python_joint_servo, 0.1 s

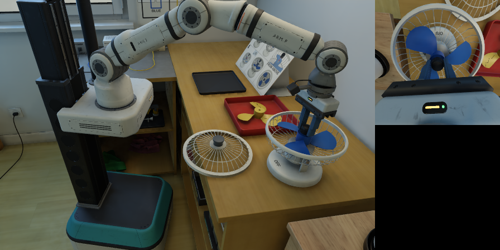R joints 16 53 52 0 74 137, 741 -201 165, 0 0 -100, -45 89 0, 30. Torso joints 476. Base. Camera 464 -886 630, -10 81 -58, 99 13 2
arm.servo_j([0.286, 0.934, 0.914, -0.001, 1.295, 2.389])
arm.gripper.move(0.030)
torso.move(0.476)
base.move(0.000, 0.000, 0.000)

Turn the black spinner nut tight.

arm.servo_j([0.286, 0.932, 0.919, -0.001, 1.293, 2.851])
arm.gripper.move(0.040)
